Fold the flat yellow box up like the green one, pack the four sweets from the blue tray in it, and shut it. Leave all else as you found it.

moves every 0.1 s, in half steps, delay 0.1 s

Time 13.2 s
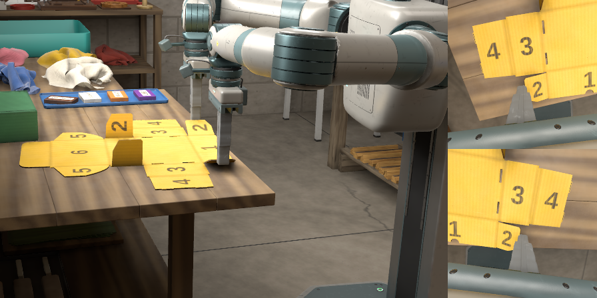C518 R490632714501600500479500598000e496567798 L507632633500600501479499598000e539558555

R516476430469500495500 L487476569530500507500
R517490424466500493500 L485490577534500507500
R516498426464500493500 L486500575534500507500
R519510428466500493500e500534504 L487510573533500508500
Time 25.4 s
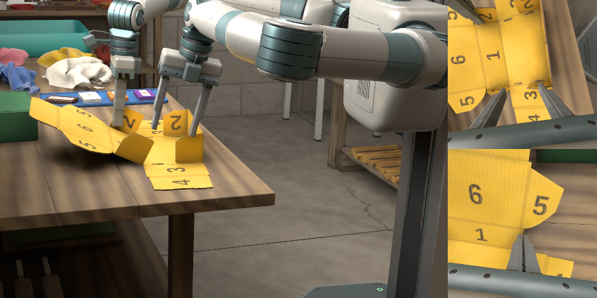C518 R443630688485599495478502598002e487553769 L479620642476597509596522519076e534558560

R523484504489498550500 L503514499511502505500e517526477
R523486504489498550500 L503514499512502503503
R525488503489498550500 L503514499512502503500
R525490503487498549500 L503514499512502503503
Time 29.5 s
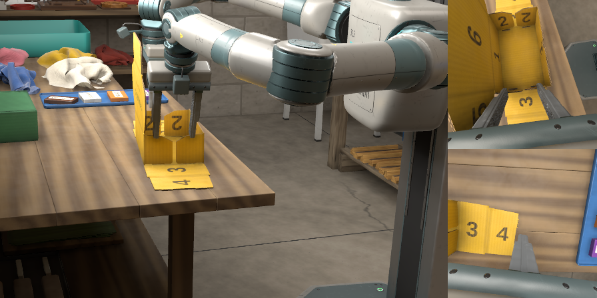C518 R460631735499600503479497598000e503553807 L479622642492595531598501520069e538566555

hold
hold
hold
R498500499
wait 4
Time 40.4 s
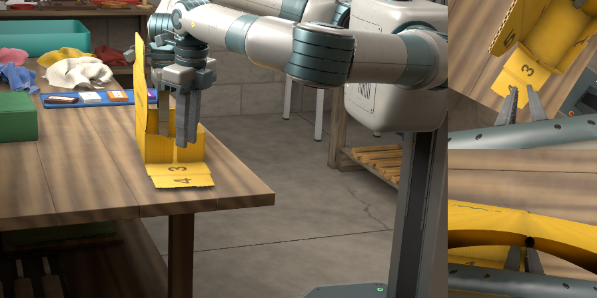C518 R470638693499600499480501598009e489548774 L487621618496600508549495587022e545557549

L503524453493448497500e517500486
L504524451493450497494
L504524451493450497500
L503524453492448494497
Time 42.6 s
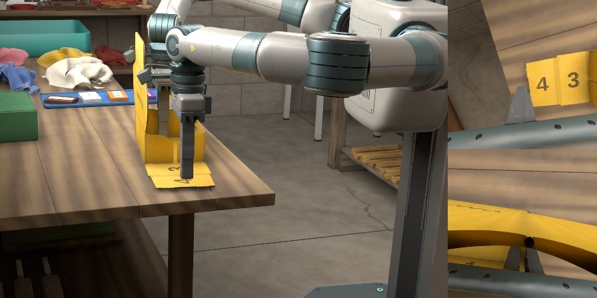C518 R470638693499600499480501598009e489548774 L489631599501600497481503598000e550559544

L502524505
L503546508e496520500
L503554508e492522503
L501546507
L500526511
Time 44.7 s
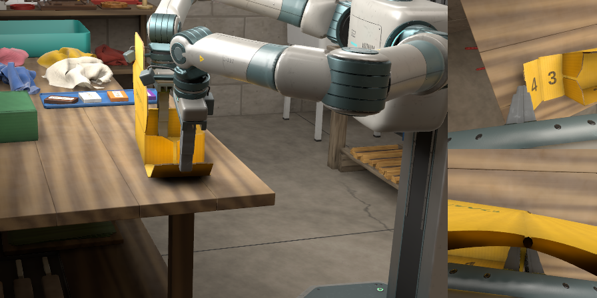C518 R469638693499600500480500598009e489548774 L487629608493595531481468593000e561567537

L492492542548500511500
L490488546542500510500
L489486550536500507522
L490486548530500507500
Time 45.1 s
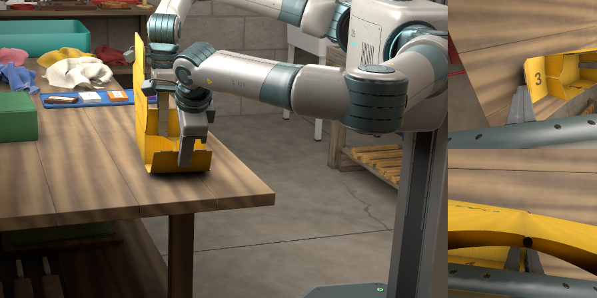C518 R469639693499600500480500598009e489548774 L486628614489584553484445582000e566573534

L492490542524500504540
L493492534518500504528
L495490531513500501521
L493486534506500501500
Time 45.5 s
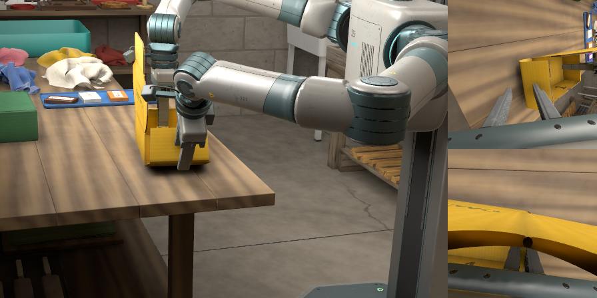C518 R469639693499600500480500598009e489548774 L485626620487576564485435574063e566577534

L492482542500500500500
L489480554494500499500
L488478565490500498500
Re496514498 L487478573486500498500e434464539
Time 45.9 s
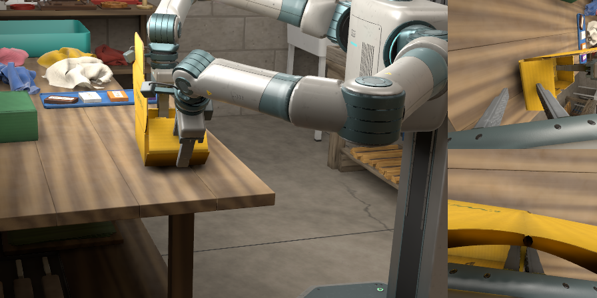C518 R469639693499600500480500598009e489548774 L484623627487576564485434574066e561575536

L485480577482500496492e427458546
L485486577477502496500e421452554
L486494570476502496500
L488502560476500496497
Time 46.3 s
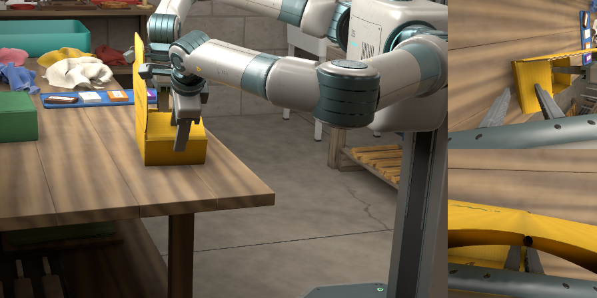C518 R469639693499600500480500598009e489548773 L481620638488581557484442580058e550568544

L491510549476500496500
L493518534476500494500
L497526521478500495497
L498532510478500495500
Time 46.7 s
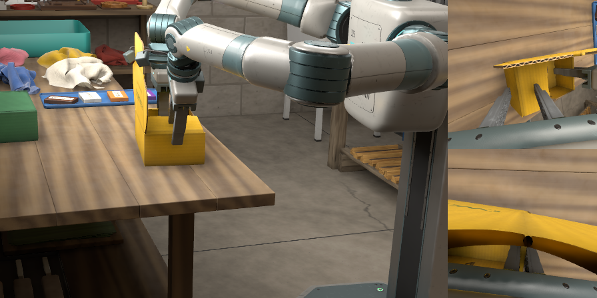C518 R469639693499600500480500598009e489548773 L480622645491588546483453587052e541563551

L501534503476500496491
L501530498469500495500
L502526495464500493488
L502520490458500492500
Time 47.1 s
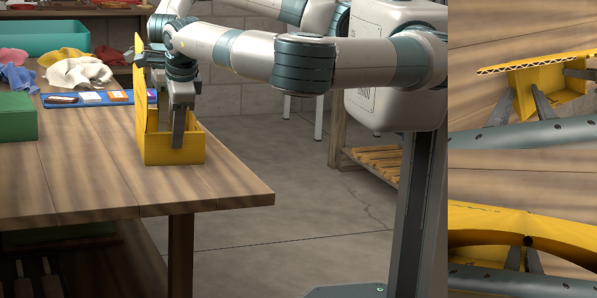C518 R469639693499600500480500598009e489548773 L480627645493594533481466592035e536560557

L501520492456500491500e448456571
L500526496456500491503e443462582
L500528500458500492500e444470585
L498524504468500494500e456482568
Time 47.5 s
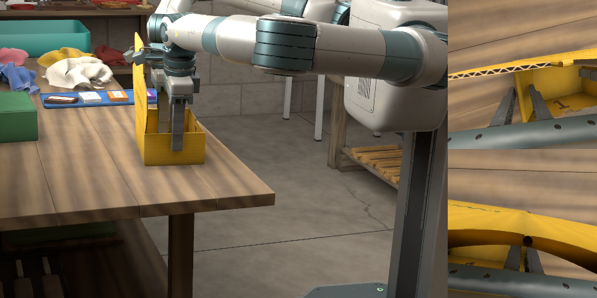C518 R469639693499600500480500598009e489548773 L480630644498599511480489597035e528554569

Le475488541
hold
hold
hold
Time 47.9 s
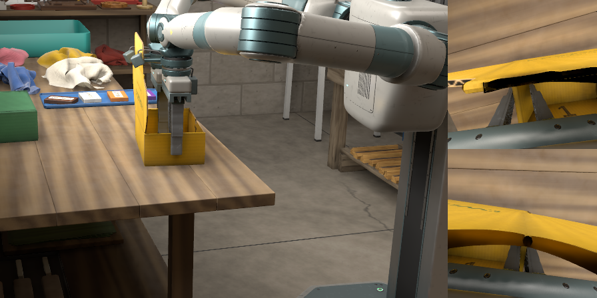C518 R469639693499600500480500598009e489548773 L480632645499600500480500598035e525552574

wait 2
L500518500
L499532502
L502532501
L500520500500500500493
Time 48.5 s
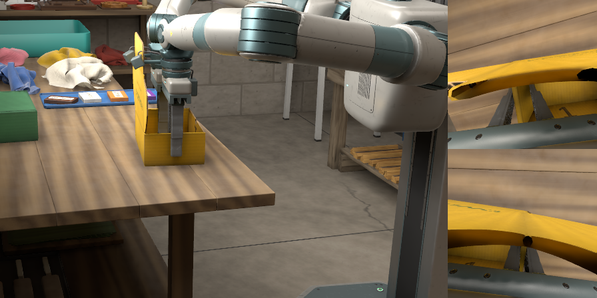C518 R469639693499600500480500598009e489548773 L480635645500600500480500598035e524554574

L502506496
L501500492500500500484
L502500486
L505500480
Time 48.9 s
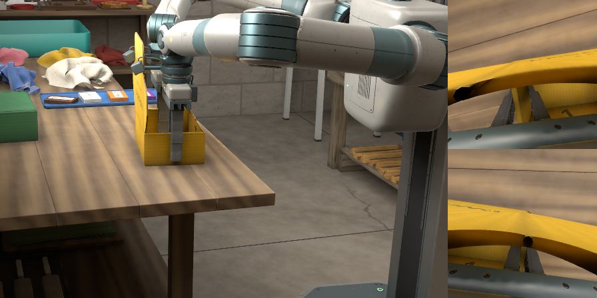C518 R469639693499600499480500598009e489548773 L480636644499600501480499598025e525555572

hold
hold
L503502488496500498480
hold
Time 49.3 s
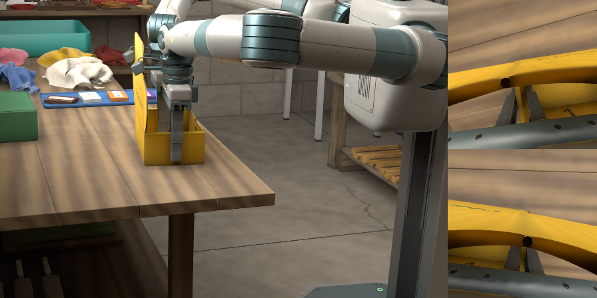C518 R469639693499600500480500598009e489548773 L480636643499600501480499598015e526555571

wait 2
L502506496
L502514495
L501522492
L501530492
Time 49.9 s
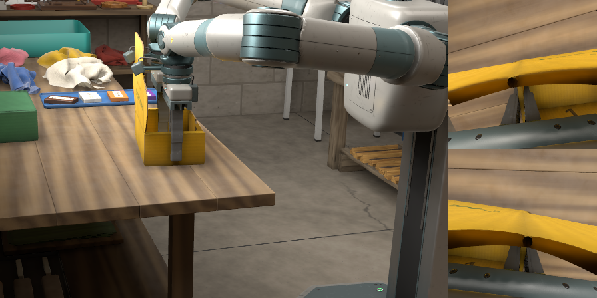C518 R469639693499600500480500598009e489548773 L481636642500600500480500598009e526555571

L502536490
L503542488
L503542488
hold
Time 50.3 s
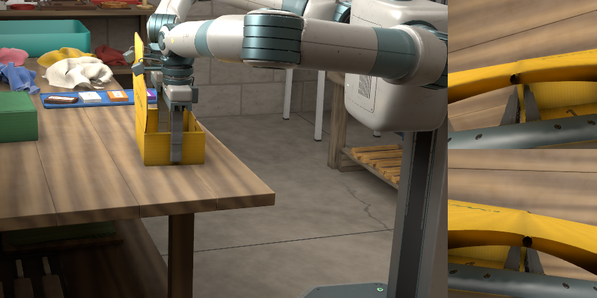C518 R469639693499600500480500598009e489548773 L480637642499600500480500598010e526556571

hold
hold
hold
R501510503501500498515 L502512496499500497515
R500492500 L501492503
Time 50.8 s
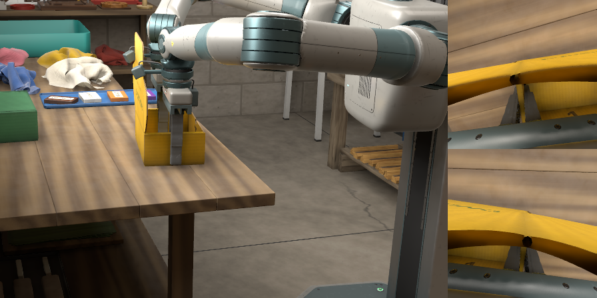C518 R469639693499600500480500598009e489548773 L480638642499600500480500598009e526556571

R501458494 L499458506
R501420492e512454499 L497418512e505452509
R503382497 L502384505e511436505
R505372502 L507376499e517430501
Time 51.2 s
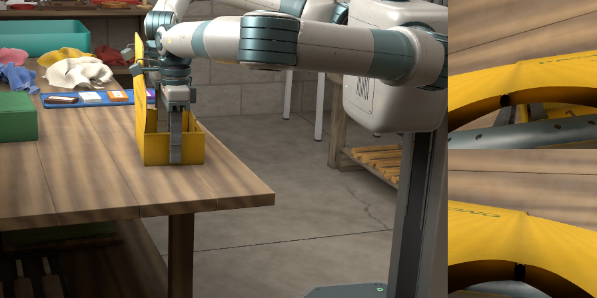C518 R468633693500600500480500598024e490543773 L480632642500600500480500598024e526551572

R502406514 L508408486
R497450525 L505452474
R495492526 L505492474
R496516518 L504516482
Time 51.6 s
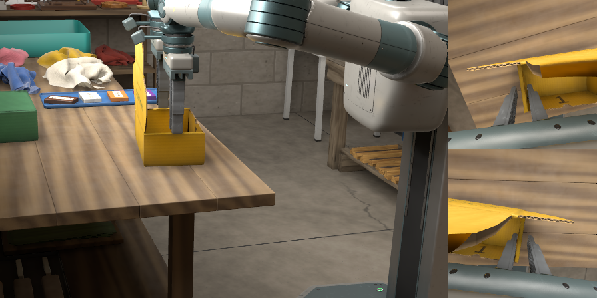C518 R469618695500600500480500598024e493537777 L481618640500600500480500598024e529545570

R500532509 L503532493
R503538503 L503538497
R502534501 L503534499
hold
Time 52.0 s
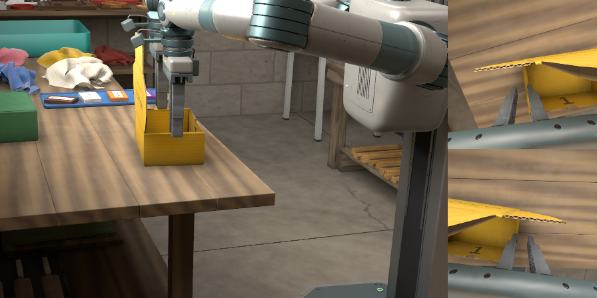C518 R468620697499600499480501598024e493539778 L481620639499600500480499598024e529547569

hold
hold
hold
hold
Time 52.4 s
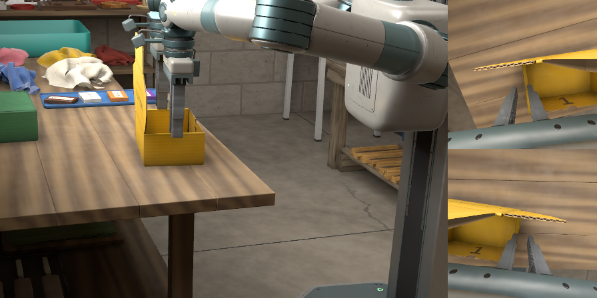C518 R468621697499600498480502598024e493540778 L481621639499600501480499598024e529547569

hold
E498500
E481499
E453497
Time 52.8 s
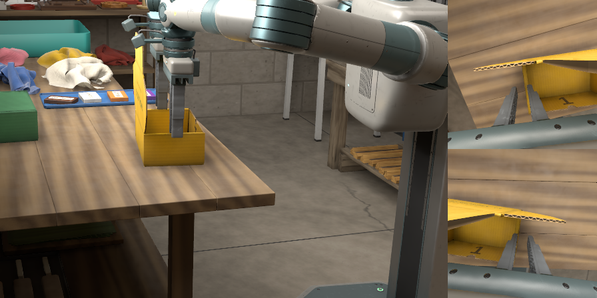C518 R468621697500600498480502598024e493540778 L481621639499600501480499598024e530547569

E425495
E412494
E422495
R501532504 E449497
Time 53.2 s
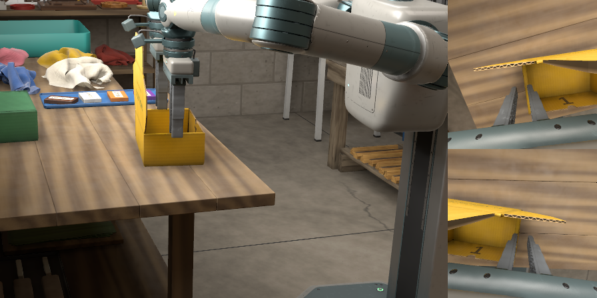C518 R468621697500600498480502598024e493540778 L481621639499600501480498598024e530547569

hold
hold
hold
hold
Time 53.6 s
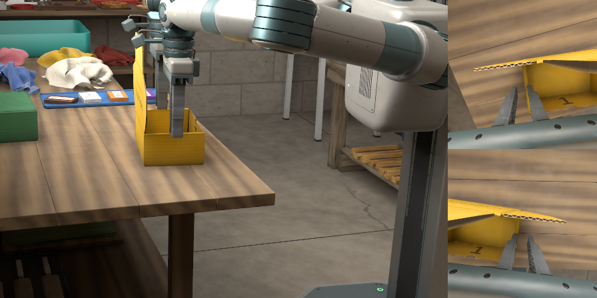C518 R468621697500600498480502598024e493540778 L481621639499600501480498598024e530547569

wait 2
R502518504 L502518496
R502502506506500500508 L504502494496500498507
R504484518 L510484484
R508464534504500500522 L518464476498502500515
R514450560e526474550 L530448456
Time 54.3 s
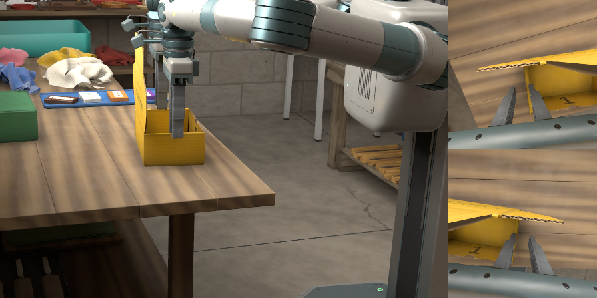C518 R468620698500600500480500598045e494539779 L481620637500600500480500598044e531546567

R516444588500500502509e538476576 L540440442500508504504
R508462614502498502500e542492594 L538448438502516506500
R492484628500496500507e544512602 L526462446504526508500
R478502634 L512472460506534508500
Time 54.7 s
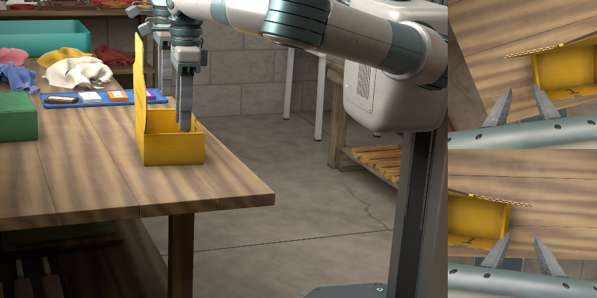C518 R470613711499600500480500598063e500536793 L486612629498600501485499599049e539543559

R470512638500494498506 L502478470508542510500
R466516640502494500500 L498480478508544512500
R466518642502494500506e548534584 L496480480508546514497
R466518640502494500500 L496480482508548514500e532516466
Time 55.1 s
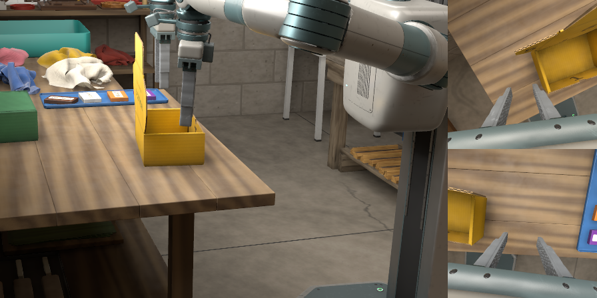C518 R465614733500600500477500597075e508542809 L487608624493600506507494600049e545545553

R464518640502494500506 L496480480510548514500e532516468
R464518640 L496480480510548514500e532518468
R464518642502496502506 L496480482510546514500e530520470
R466518640500494502500 L496480482510546514500e528522472
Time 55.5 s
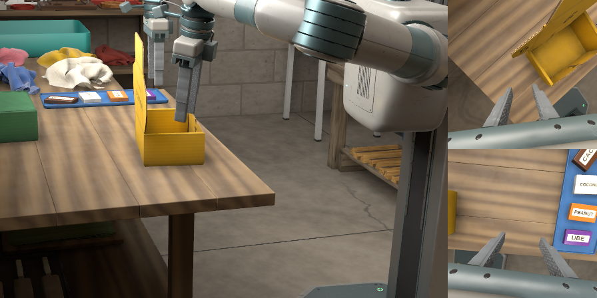C518 R459617755500600500474500597087e516547820 L486605621488598514533491594046e550547547

R466518640500494502506 L496480482508546514497e528518474
R466518640502494500500 L498480480508548514500
R466518636502494500504 L498480482508548516500
R468514624 L498478482510548514500
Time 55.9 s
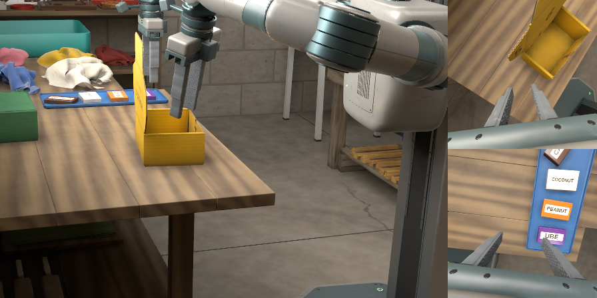C518 R453620777500600499471501596097e523552828 L485602618485596522557490582043e555550543

R474512604502496502500 L498480482510544514500
R484508568 L500484486508532510500
hold
hold
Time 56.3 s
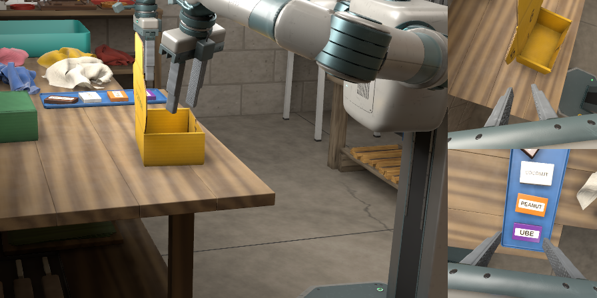C518 R449622793500600500469500595097e526555831 L484599616484594530574491567043e558553541

L502500498
R502498500
R502498500500500500500
hold
hold
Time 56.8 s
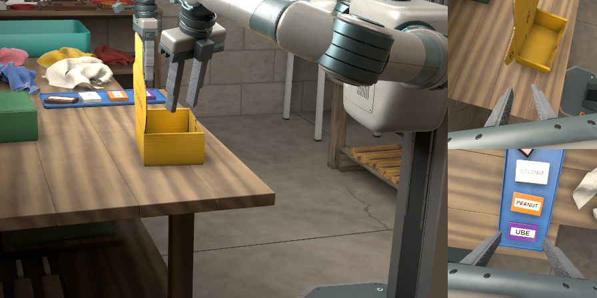C518 R449622794500600500469500595097e526555831 L484599616484594531575491565043e558553540

hold
hold
R504496498 L504498498
hold
hold
L504500498
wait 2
R502522500 L502492494502516504500
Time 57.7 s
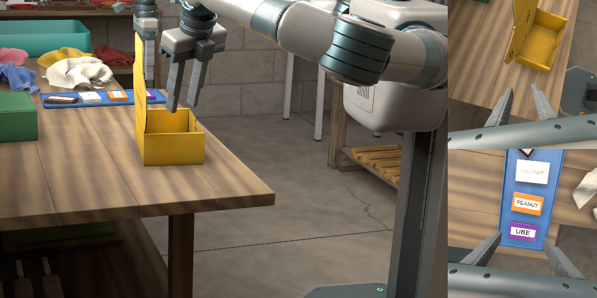C518 R449622793500600500469500595097e526555831 L485599616484594531575491565043e558553540

R500546500 L500486488504530508500
R500568502e490518496 L500480482508542512500
R498576502e490518496 L500478482510546514497
R500566502 L500478482510546514500
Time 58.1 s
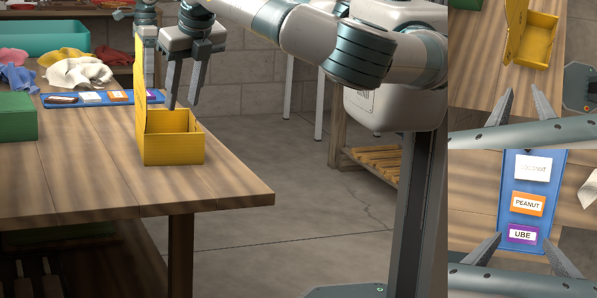C518 R449631794500600500469500595097e525557831 L484596614486592536586493550040e560555539

R502550500 L500478482510546514500
R502528500 L490476480508544514500
R502514500500500500486 L480474480508538512500
L466474480506528510500
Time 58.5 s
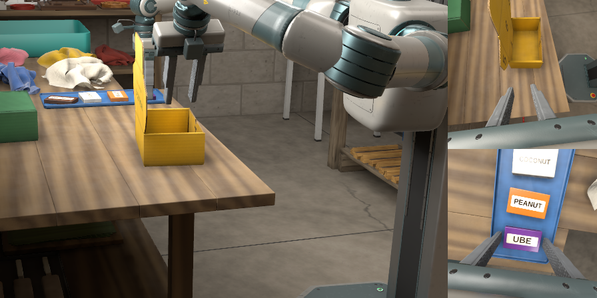C518 R449637794500600500469500595096e525559831 L483593611489589544596498528040e560558538

R502496498 L456474484504518506500
R502482496500500500497 L464482488502510504500
R504466490
R508450472
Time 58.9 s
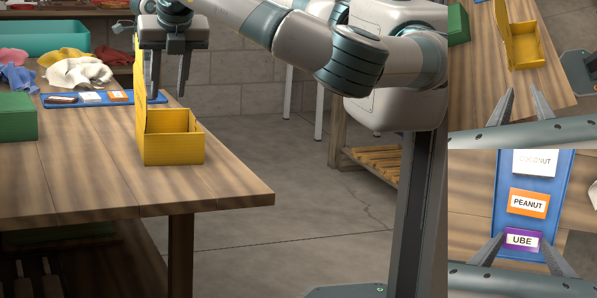C518 R448636793500600500469500595085e525559831 L477590609491588546598500520040e556558541

R516444446500502500500
R524450412
R528458386500504500500e470468468
R534468368 Le500492502
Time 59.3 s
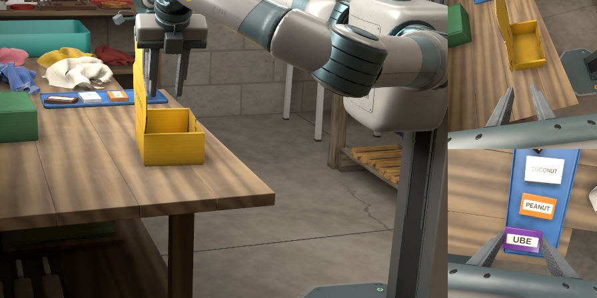C518 R451628783500600500470500595085e523556829 L477590609490588546598500520040e556558541

R536470360500504500500
R538472358
R538472358498504500500
R538472356e446468434
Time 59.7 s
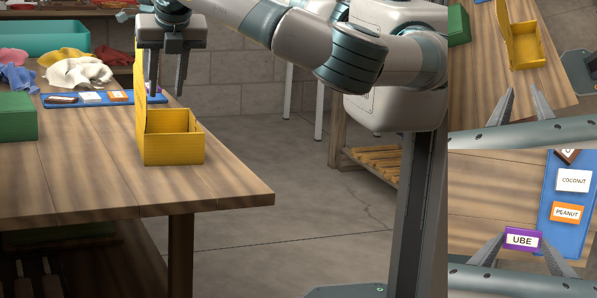C518 R456624761500600501472499596085e516551821 L477590609490588546598500520040e556556541

R538472356498504500500e444466426
R538472356e444460418 L502498500
R538472358e444464412
R538472358500504498500e444464404
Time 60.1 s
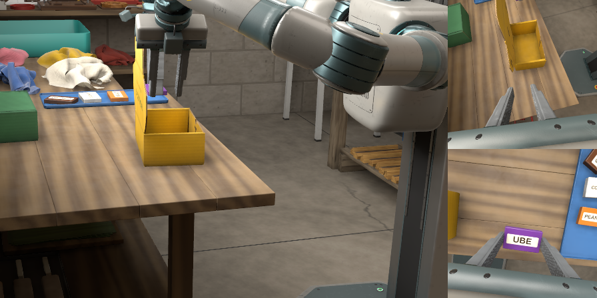C518 R462620738500600501473499596085e508545810 L477590608490588546598500520040e556556541

R538474358e446466400
R536476356498504500500e448468392
R534480356498504500500e452470388
R530484356498506500500e454474382
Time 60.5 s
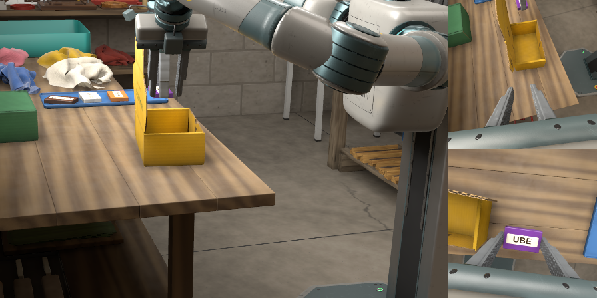C518 R467617716500600501475499597085e499539794 L477590608490588546598500520040e556556541

R526490354498508500500e456480374
R524496354498508500500e458488370
R524500354e464490366
R524504356500504500500
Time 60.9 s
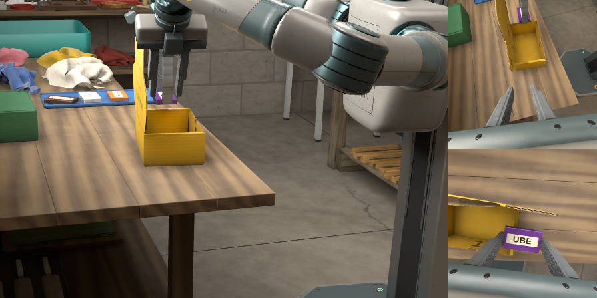C518 R471616693500600501479500598085e493535774 L477590608490588546598500520040e556556541

R522508358
R520510372
R518508392
R514506430
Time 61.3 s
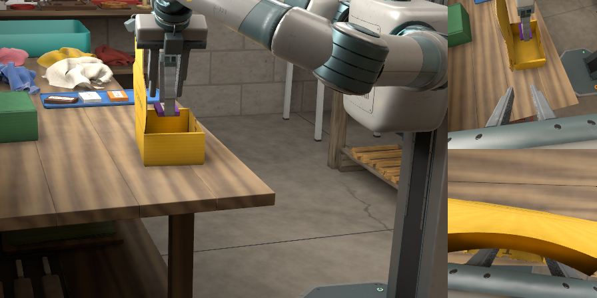C518 R474617672500600501480499598085e489536754 L477590608490588547598500520040e556556541

R508502464
R504500488
hold
hold
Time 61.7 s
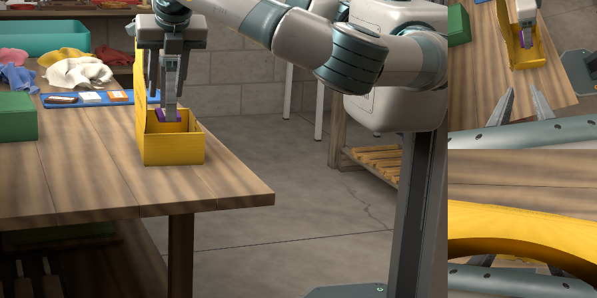C518 R475618667500600501480500598085e489536749 L477590608490588547598500520040e556556541

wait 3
R502498504
R502498506 L500496504
hold
hold
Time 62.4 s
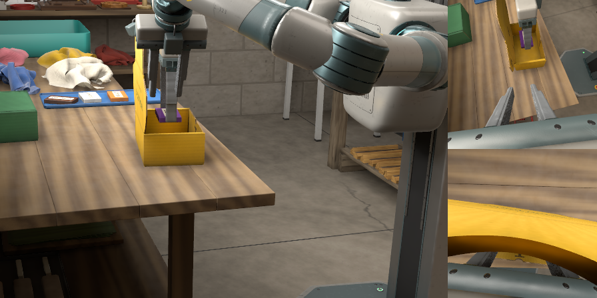C518 R475618667500600501480499598085e489536750 L477590608490588547598500520040e556556541

L502496504
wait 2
R502516504e498506498
R500538504
R500564504498502502500
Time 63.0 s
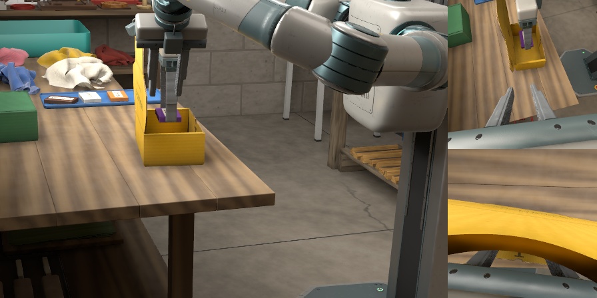C518 R475619667500600501480500598085e489537750 L477590608490588547598500520040e556556541

R500580502
R500580502
R500574502
R500558502
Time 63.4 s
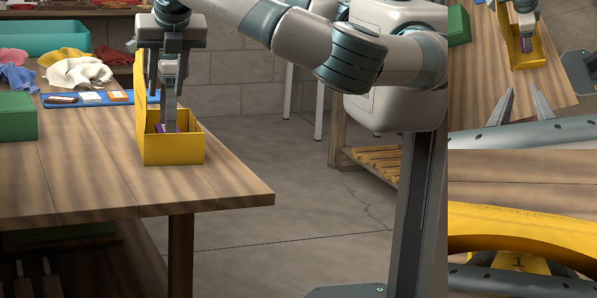C518 R474631667500600500481500598085e487544749 L477590608490588547598500520040e556556541

R502540502
R502522502e496514494
Re498506496
hold
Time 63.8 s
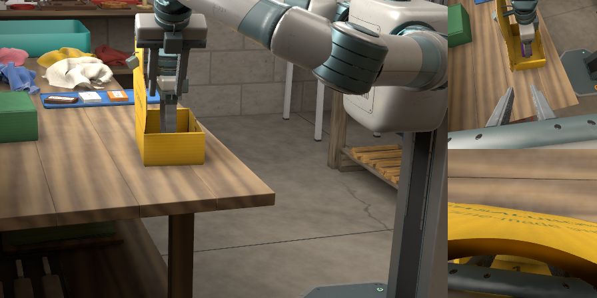C518 R474638667499600500481500598085e486547749 L477590608490588547598500520040e556556541

hold
hold
R502500502500500500510
hold
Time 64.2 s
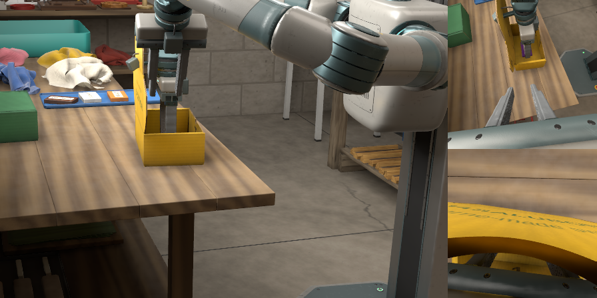C518 R474638667500600500481500598086e486546749 L477590608490588547598500520040e556556541

hold
hold
R502484502
R502460504
R502430508
